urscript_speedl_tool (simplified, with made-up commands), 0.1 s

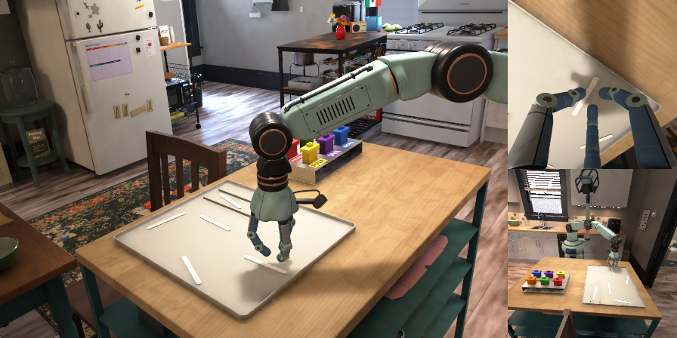R 14 518 758, 1 100 0, -62 1 -78, 24, tips 0 -20 147, 17 10 146, -17 10 146. Base. Camera 574, -3 40 92, 100 6 0

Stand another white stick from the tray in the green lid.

speedl(in_tool([0.005, 0.011, 0.011, 0.00, 0.00, -0.03]), a=5)
rq_move(212)
set_thumb([0.000, 0.000, 0.000])
set_index([0.000, 0.000, 0.000])
set_middle([0.000, 0.000, 0.000])
set_base([0.000, 0.000, 0.00])
